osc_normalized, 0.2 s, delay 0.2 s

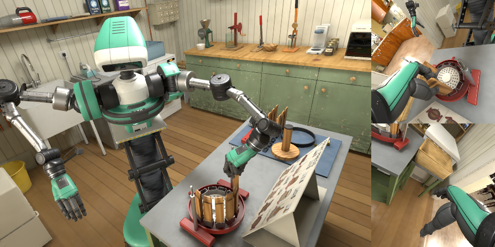R 367 -346 136, 0 -1 -100, 96 26 0, 96, tips 15 -12 123, 21 105 125, 4 106 125, -12 107 122, -28 104 102. L 584 234 204, 1 -1 -100, 33 94 -1, 9, tips 15 -35 124, 24 -59 125, 7 -59 125, -10 -43 56, -22 -42 50. Base. Camera 1110 -140 808, -81 30 -50, 41 91 -10

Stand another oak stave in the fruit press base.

[0.000, 0.000, 0.000, 0.000, 0.000, 0.000, -1.00, 0.000, 0.000, 0.000, 0.000, 0.000, 0.000, 0.000, 0.000, 0.000, 0.000, 0.000, 0.000, 0.000, 0.000, 0.000, 0.004, 0.002, -0.021, 0.000, 0.000, 0.000, 1.00, 0.000, 0.000, 0.000, 0.000, 0.000, 0.000, 0.000, 0.000, 0.000, 0.000, 0.000, 0.000, 0.000, 0.000, 0.000, 0.000, 0.000, 0.000]
